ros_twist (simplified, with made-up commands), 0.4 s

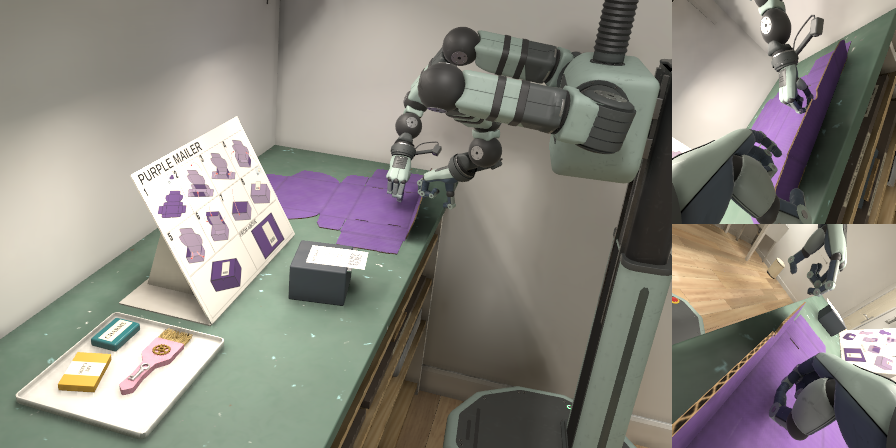R 469 -140 15, 0 0 -100, 4 100 0, 0, tips 14 35 90, 16 41 91, 5 38 53, -9 36 47. L 369 9 82, 9 -6 -99, -90 42 -11, 30, tips 13 -10 91, 13 -69 92, 5 -37 63, -9 -34 56. Base. Camera 269 1548 699, 19 -89 -41, -97 -24 7

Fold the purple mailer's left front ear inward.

right_twist: {linear: {x: -0.055, y: -0.007, z: -0.040}, angular: {x: 0.01, y: -0.01, z: 0.10}}
right_gripper: {position: 0.000}
right_thumb: {thumb_x: -0.008, thumb_y: -0.042, thumb_z: 0.027}
right_index: {index_x: -0.008, index_y: 0.038, index_z: 0.029}
right_middle: {middle_x: 0.000, middle_y: 0.003, middle_z: -0.005}
right_ring: {ring_x: 0.000, ring_y: 0.002, ring_z: -0.005}
left_twist: {linear: {x: -0.019, y: 0.077, z: -0.077}, angular: {x: 0.19, y: 0.38, z: 0.04}}
left_gripper: {position: 0.030}
left_thumb: {thumb_x: 0.000, thumb_y: 0.000, thumb_z: 0.000}
left_index: {index_x: 0.000, index_y: 0.000, index_z: 0.000}
left_middle: {middle_x: 0.000, middle_y: 0.000, middle_z: 0.000}
left_ring: {ring_x: 0.000, ring_y: 0.000, ring_z: 0.000}
cmd_vel: {linear: {x: 0.000, y: 0.000}, angular: {z: 0.000}}
